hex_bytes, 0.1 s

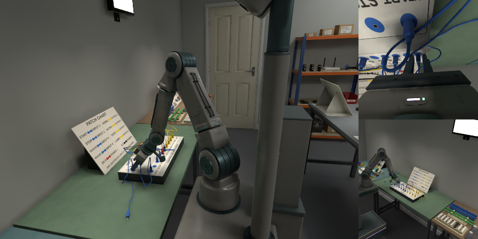R -252 568 953, -59 79 14, -23 0 -97, 21. Base. Camera 639, -1 32 95, 100 5 0

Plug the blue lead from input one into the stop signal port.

7F58017D77FD824802CF7800800800
